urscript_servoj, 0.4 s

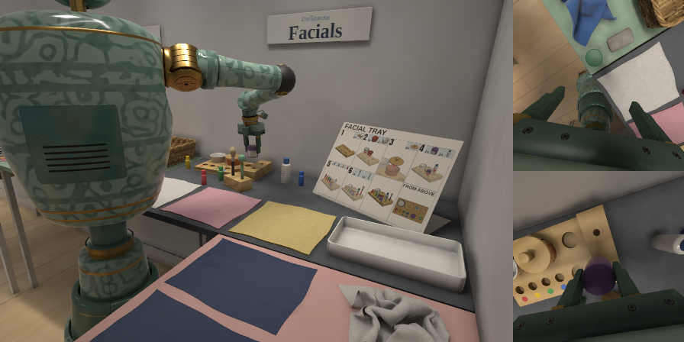R joints 56 83 -70 97 99 -82 89, 398 -532 123, 8 -11 -99, -75 -67 1, 47. L joints 96 25 -94 122 121 -104 130, 344 59 228, 0 0 -100, 0 -100 0, 110. Torso joints 375. Base. Camera -855 -193 448, 91 -26 -31, -27 -96 1
servoj([0.9737, 1.4523, -1.2157, 1.6969, 1.7201, -1.4236, 1.5454]) # right
rq_move(146) # right
servoj([1.6711, 0.4390, -1.6467, 2.1260, 2.1115, -1.8208, 2.2607]) # left
rq_move(0) # left
set_torso([0.375])
set_base([0.000, 0.000, 0.0000])

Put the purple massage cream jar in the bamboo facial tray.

servoj([1.0741, 1.3658, -1.3043, 1.7038, 1.7098, -1.5202, 1.9551]) # right
rq_move(155) # right
servoj([1.6688, 0.4391, -1.6471, 2.1253, 2.1093, -1.8201, 2.2597]) # left
set_base([0.000, 0.000, 0.0001])
